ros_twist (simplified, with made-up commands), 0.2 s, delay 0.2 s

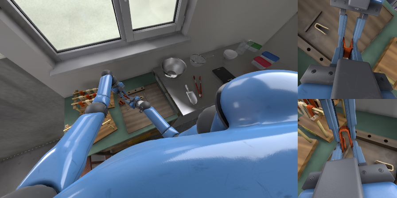R 560 -24 132, 76 44 -47, 53 -85 6, 29. L 581 -9 161, -40 -29 -87, -52 85 -4, 23. Base. Camera 92 -26 877, 47 -19 -86, -38 -92 0

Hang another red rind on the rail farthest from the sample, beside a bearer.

right_twist: {linear: {x: 0.000, y: 0.000, z: 0.000}, angular: {x: 0.00, y: 0.00, z: 0.00}}
right_gripper: {position: 0.043}
left_twist: {linear: {x: 0.000, y: 0.000, z: 0.000}, angular: {x: 0.00, y: 0.00, z: 0.00}}
left_gripper: {position: 0.020}
cmd_vel: {linear: {x: 0.000, y: 0.000}, angular: {z: 0.00}}
